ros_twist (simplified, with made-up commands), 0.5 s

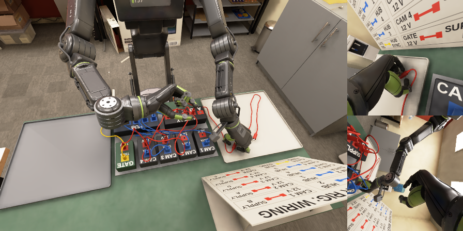R 588 51 242, 44 85 -31, -83 51 22, 13, tips 15 27 124, 15 67 125, 6 43 74, -10 41 66, -22 39 59. L 636 256 0, -6 7 -100, -70 -71 -1, 13, tips 17 -26 106, 17 -66 107, 6 -43 74, -10 -40 66, -21 -39 60. Base. Camera 849 -76 625, -54 15 -82, 20 98 5

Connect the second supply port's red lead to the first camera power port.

right_twist: {linear: {x: 0.001, y: 0.000, z: 0.000}, angular: {x: 0.00, y: 0.00, z: 0.00}}
right_gripper: {position: 0.013}
right_thumb: {thumb_x: 0.000, thumb_y: 0.000, thumb_z: 0.000}
right_index: {index_x: 0.000, index_y: 0.000, index_z: 0.000}
right_middle: {middle_x: 0.000, middle_y: 0.000, middle_z: 0.000}
right_ring: {ring_x: 0.000, ring_y: 0.000, ring_z: 0.000}
right_little: {little_x: 0.000, little_y: 0.000, little_z: 0.000}
left_twist: {linear: {x: 0.001, y: 0.001, z: 0.001}, angular: {x: 0.00, y: 0.00, z: 0.00}}
left_gripper: {position: 0.007}
left_thumb: {thumb_x: 0.000, thumb_y: -0.010, thumb_z: 0.000}
left_index: {index_x: 0.000, index_y: 0.011, index_z: 0.001}
left_middle: {middle_x: 0.000, middle_y: 0.000, middle_z: 0.000}
left_ring: {ring_x: 0.000, ring_y: 0.000, ring_z: 0.000}
left_little: {little_x: 0.000, little_y: 0.000, little_z: 0.000}
cmd_vel: {linear: {x: 0.000, y: 0.000}, angular: {z: 0.000}}
